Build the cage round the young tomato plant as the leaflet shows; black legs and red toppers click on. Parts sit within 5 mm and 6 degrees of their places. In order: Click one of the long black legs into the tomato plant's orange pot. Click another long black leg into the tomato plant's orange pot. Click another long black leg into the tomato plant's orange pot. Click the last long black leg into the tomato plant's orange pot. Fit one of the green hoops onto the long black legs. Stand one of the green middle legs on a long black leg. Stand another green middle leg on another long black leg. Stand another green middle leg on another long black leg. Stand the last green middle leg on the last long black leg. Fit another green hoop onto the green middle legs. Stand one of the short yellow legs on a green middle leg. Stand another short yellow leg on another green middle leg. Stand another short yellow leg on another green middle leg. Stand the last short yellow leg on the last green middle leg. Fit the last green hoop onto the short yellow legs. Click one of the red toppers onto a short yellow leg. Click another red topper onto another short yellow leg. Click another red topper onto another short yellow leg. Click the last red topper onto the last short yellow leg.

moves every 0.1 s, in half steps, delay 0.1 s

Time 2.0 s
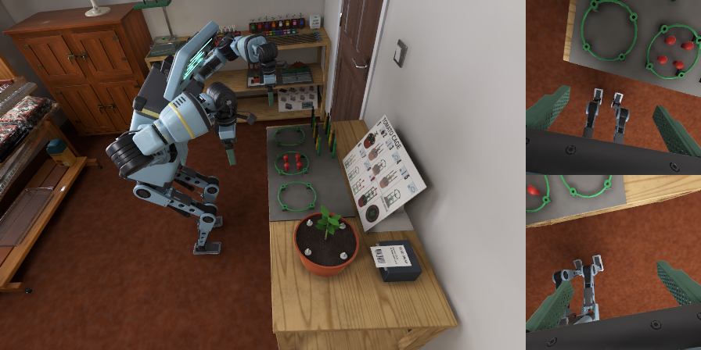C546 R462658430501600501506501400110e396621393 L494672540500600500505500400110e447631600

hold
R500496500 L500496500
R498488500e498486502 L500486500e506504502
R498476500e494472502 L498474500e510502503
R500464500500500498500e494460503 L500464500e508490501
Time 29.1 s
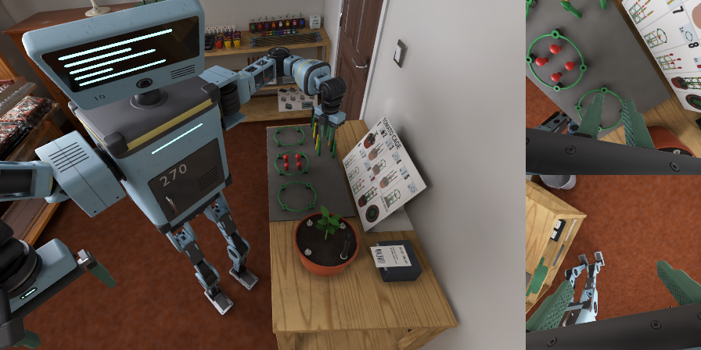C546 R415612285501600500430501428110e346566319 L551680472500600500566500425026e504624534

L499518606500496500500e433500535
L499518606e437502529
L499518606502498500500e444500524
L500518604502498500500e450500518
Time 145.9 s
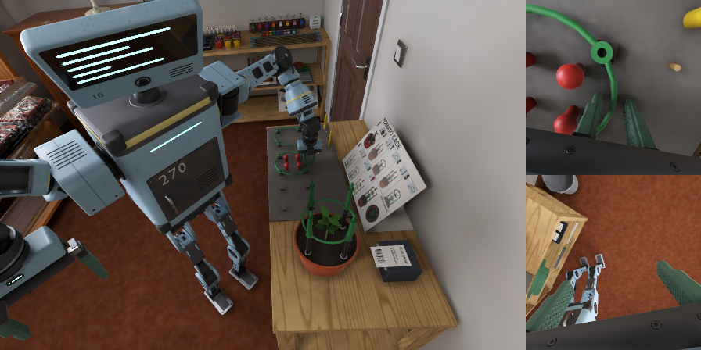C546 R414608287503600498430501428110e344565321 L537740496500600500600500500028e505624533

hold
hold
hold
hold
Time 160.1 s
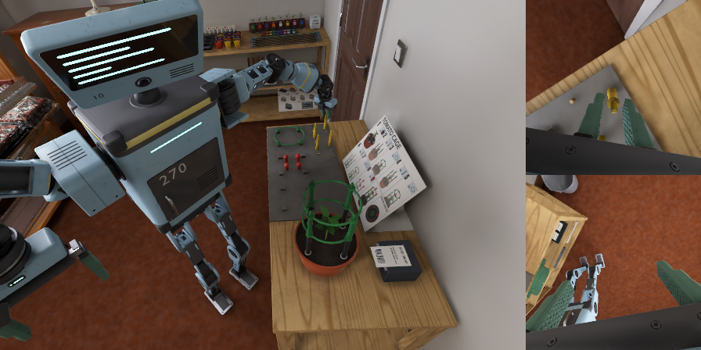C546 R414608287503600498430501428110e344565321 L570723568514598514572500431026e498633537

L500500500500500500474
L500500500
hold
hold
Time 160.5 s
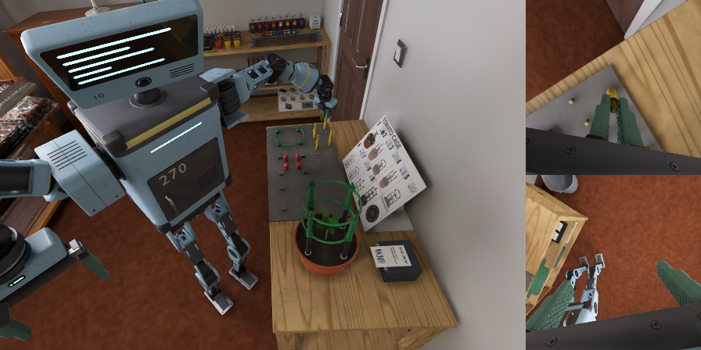C546 R414608287503600498430501428110e344565321 L570723568514598514572500431007e498633537

L500498500
L500480500e487496507
L500458498e477486514
L497434488e468472519
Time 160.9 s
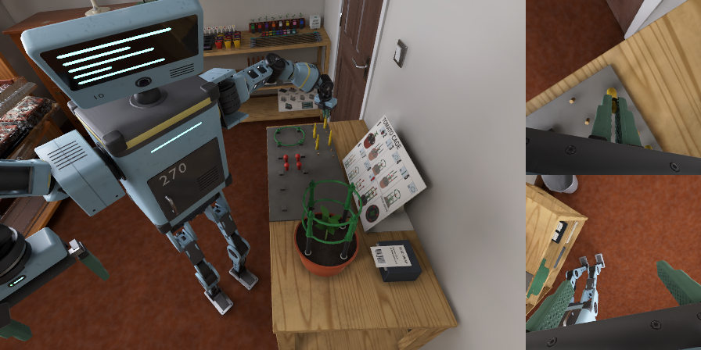C546 R414608287503600498430501428110e344565321 L570721568514598514572500431007e497633537

L496418474e462464521
L496416452e460464519
L496422431e463468515
L495432417e471474512
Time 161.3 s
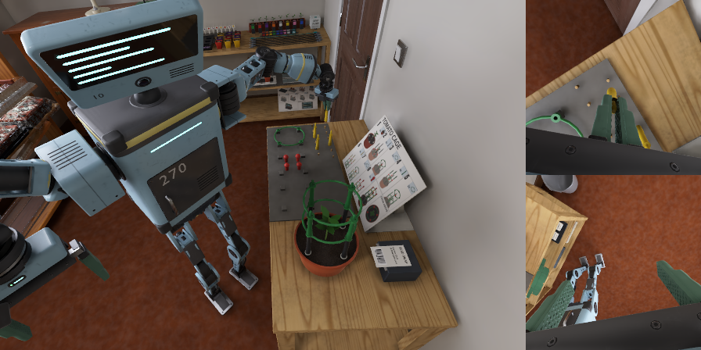C546 R414608287503600498430501428110e344565321 L569705562514598514572500431007e489626542

L493442411e479480508
L494448407e488484505
L494452407e494486502
L494454405e502490498
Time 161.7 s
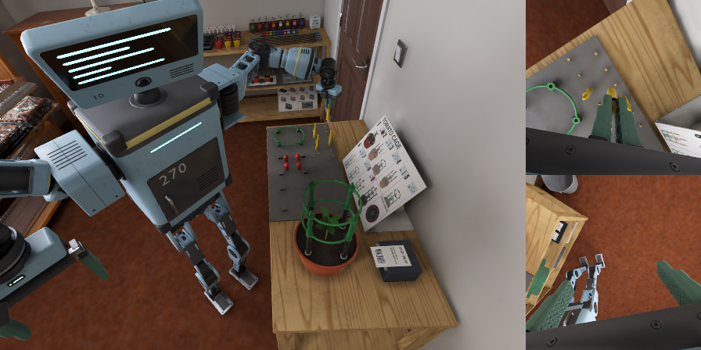C546 R414608287503600498430501428110e344565321 L567692544514598514572500431007e484621544

L492454405e508492497
L494452405e514496495
L494452405e521498492
L494454405e529498488
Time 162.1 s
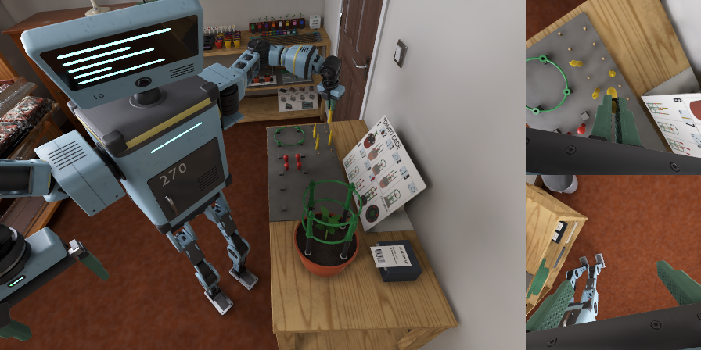C546 R414607287503600498430501428110e344565321 L565681523514598514572500431007e486619543

L492454405e533500487
L494450405e539502483
L494452407e548504478
L494454405e552504472
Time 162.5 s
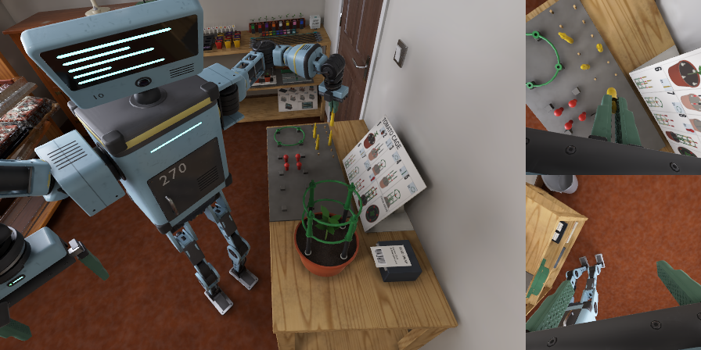C546 R414608287503600498430501428110e344565321 L563669500514598514572500431007e496620539

L494452405e557504467
L494454405e561504461
L494452407e564508455
L492452407500502500500
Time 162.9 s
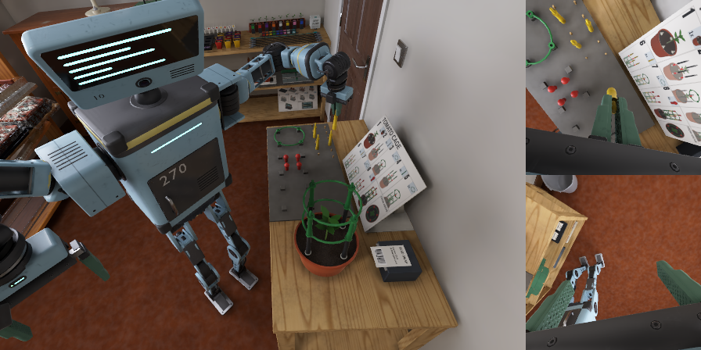C546 R414608287503600498430501428110e344565321 L561660482514598514572500431007e505620533

L493456411
L495466433
L497480458
L498486470
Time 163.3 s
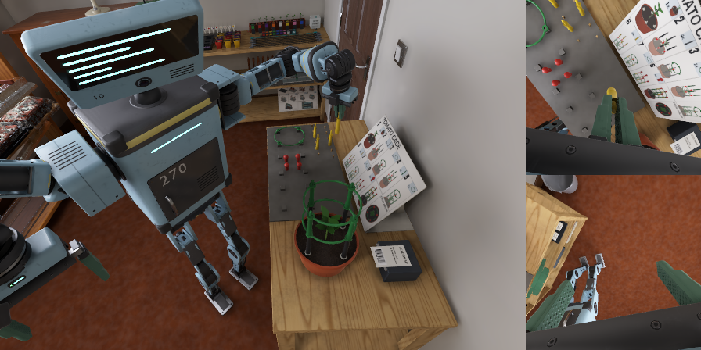C546 R414608287503600498430501428110e344565321 L559651464514598514571500430007e518621521

L498486472
L498486472
L498486470e518490477
L496480455e523476468
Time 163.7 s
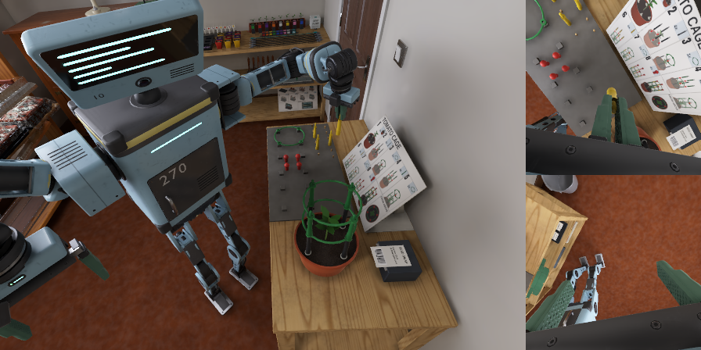C546 R414608287503600498430501428110e344565321 L559647456514598514571500430007e523620515

L494466429e535464445
L493460409e540452427
L492460401e537448421
L492462399e529444418
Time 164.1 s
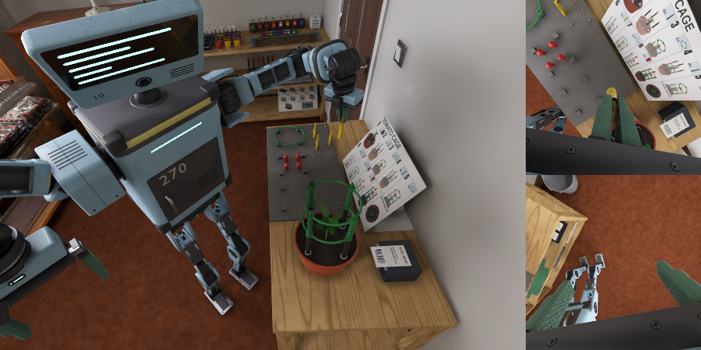C546 R414607287503600498430501428110e344565321 L557641443514598514571500430007e529613505

L492464399e519436417
L492468399e509428416
L492476399e501428414
L492478397e493430411
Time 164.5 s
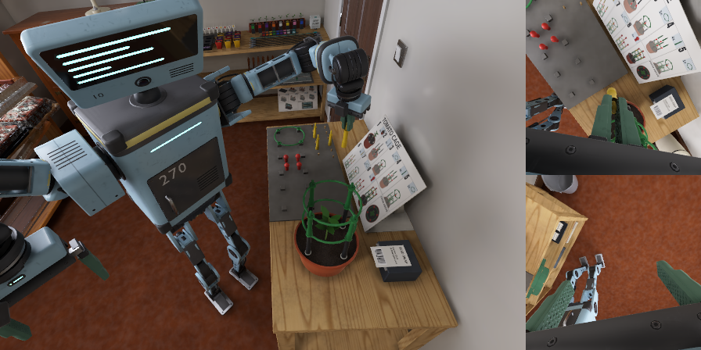C546 R414607287503600498431501428110e344564321 L555633421514598514571500430007e533600486

L493480395e492446405
L493486395e494468401
L493492395e492482399
L493496395
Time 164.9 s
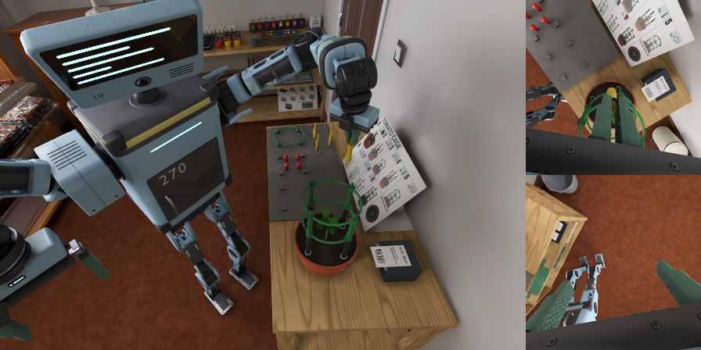C546 R414608287503600498430501428110e344565321 L553629398514598514572500430007e531588465

L491498395
L490502397
L492504401
L493508413
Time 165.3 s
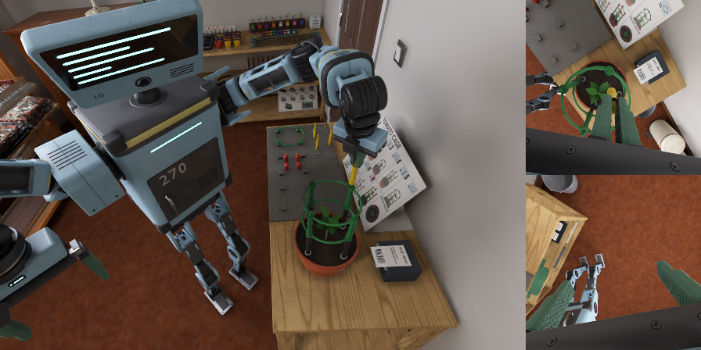C546 R414608287503600498430501428110e344565321 L550629375513598514571500430007e527587442

L496514427500500498500
L498518448
L498524470
L499520488
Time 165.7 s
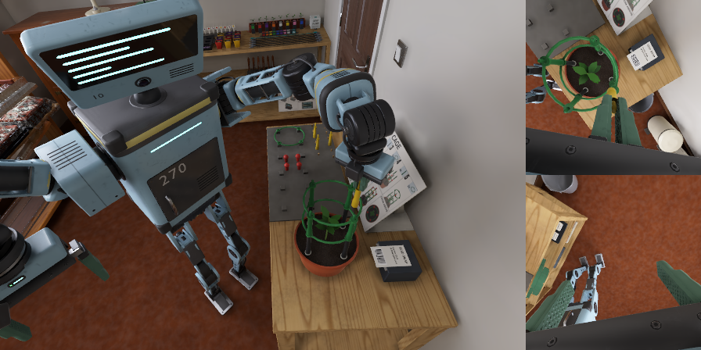C546 R414608287503600498430501428110e344565321 L549632358514598515572500430007e520591423

hold
hold
L500500500
hold
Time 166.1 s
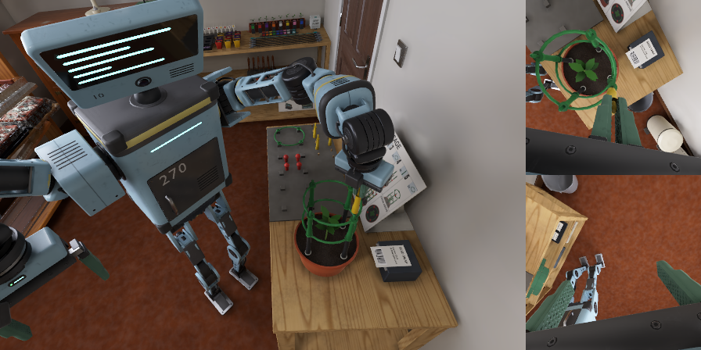C546 R414608287503600498430501428110e344565321 L549634357514598514571500430007e520591423

hold
hold
L502502500
L504506498
hold
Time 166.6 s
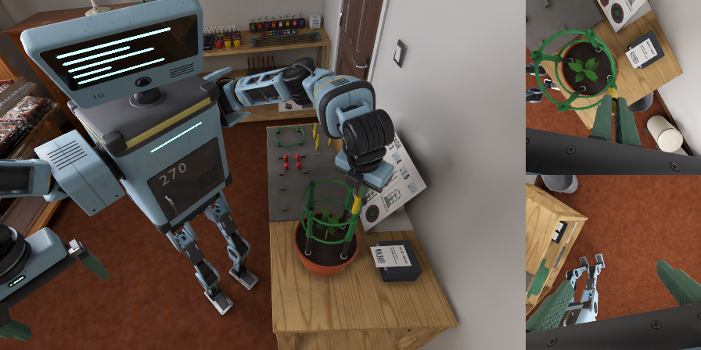C546 R414608287503600498430501428110e344565321 L549634357514598514571500430007e520592423

L502504498
hold
L500500500
hold
L500500500
L500504500
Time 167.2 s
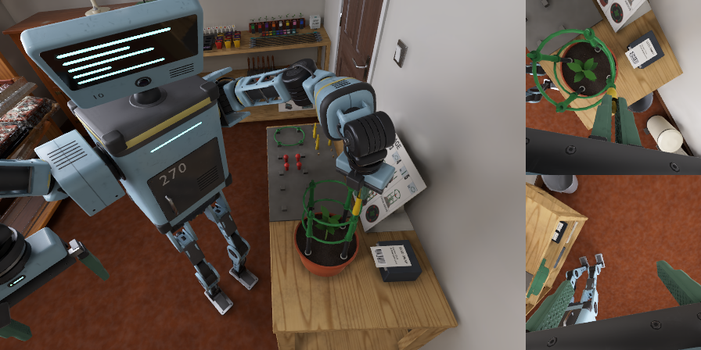C546 R414608287503600498430501428110e344565321 L549635357514598514571500430007e520592423

L500508500
L500510502
L500510502
L500510500
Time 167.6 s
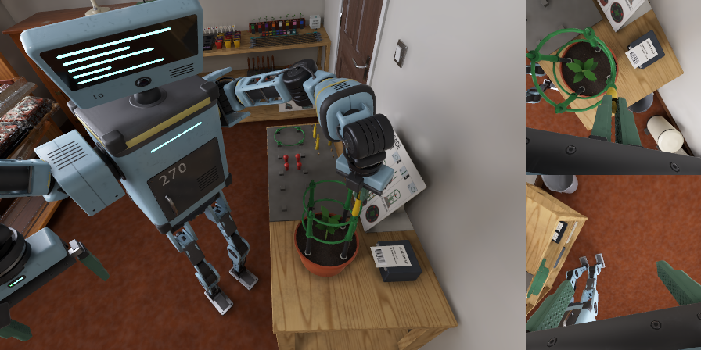C546 R414608287503600498430501428110e344565321 L549637357514598514571500430007e521593423

L500510500
L500510500
L502510500
L502510500
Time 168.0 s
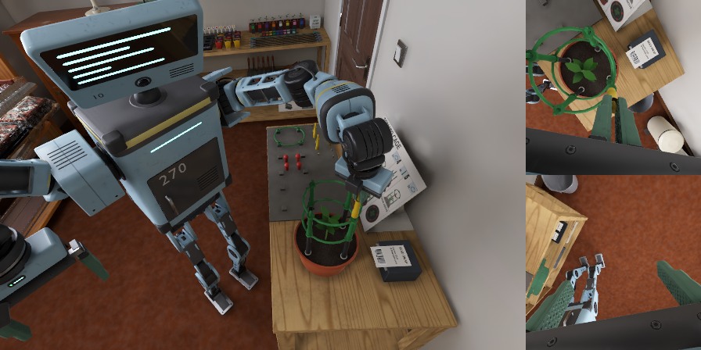C546 R414608287503600498430501428110e344565321 L549639357514598514571500430007e522594424

L500508500
L498508500
L500510500
L500510500
